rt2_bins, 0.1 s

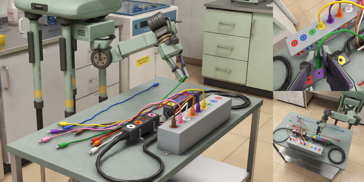R 839 -235 1026, 62 -13 -78, -47 -85 -23, 14. Base. Camera 1705 -1760 1576, -55 77 -33, 81 59 1

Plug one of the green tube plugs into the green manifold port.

0 137 126 128 122 118 138 254 128 128 128
